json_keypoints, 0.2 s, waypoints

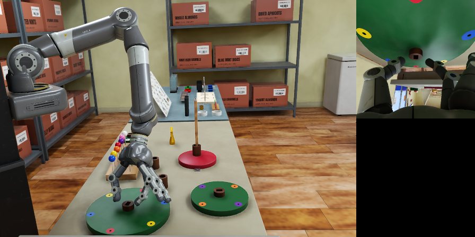R 162 -431 60, -50 -26 -83, 45 -89 0, 52, tips 0 -39 176, 30 124 157, 0 36 178, -30 124 157. Base. Camera -308 -1205 580, 65 71 -28, 73 -68 -4
{"arm": {"points": [222.5, -400.3, 159.3, 146.0, -398.9, 60.1, 178.7, -462.9, 60.0], "thumb": [0.0, -39.2, 175.6], "index": [30.3, 124.4, 157.0], "middle": [0.0, 36.1, 178.3], "ring": [-30.3, 124.3, 157.0]}, "base": [0.0, 0.0, 0.000]}

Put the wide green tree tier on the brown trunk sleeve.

{"arm": {"points": [221.8, -400.5, 144.7, 147.8, -402.2, 44.8, 177.2, -459.7, 44.9], "thumb": [0.0, -35.1, 175.6], "index": [30.3, 124.1, 157.5], "middle": [0.0, 31.1, 178.3], "ring": [-30.3, 124.0, 157.5]}, "base": [0.3, 0.0, 0.000]}
